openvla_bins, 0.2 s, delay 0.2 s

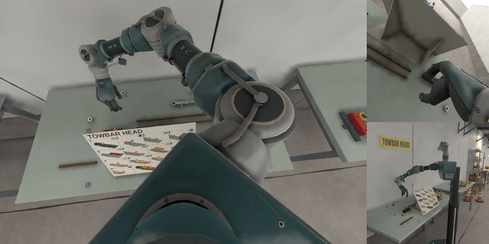R -320 -96 654, 1 37 93, 9 92 -37, 47, tips 15 15 125, 24 77 125, 6 76 125, -10 40 66, -22 39 59. Base. Head -49 69. Camera 732, 0 -36 -93

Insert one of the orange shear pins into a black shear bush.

106 155 122 127 131 140 102 128 132 128 128 126 128 128 126 128 128 128 128 128 128 128 128 128 128 128 128
